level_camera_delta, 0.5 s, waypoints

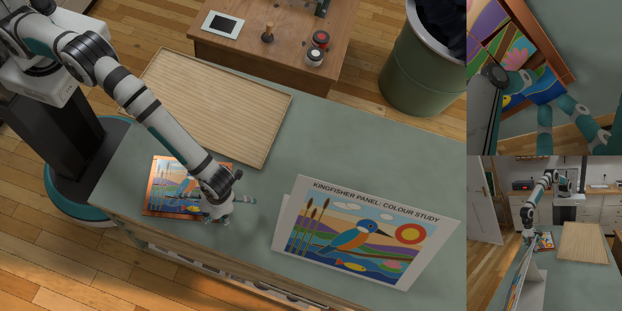R -5 1064 320, 0 100 0, -7 0 -100, 33, tips 0 -27 148, 112 -36 129, 13 20 149, -13 19 149, -112 -36 129. Base. Camera 1113, 4 90 43, 100 -4 0

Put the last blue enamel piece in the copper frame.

R499510503496498504485t500516492i500500500m498487495r504488495 B500500500
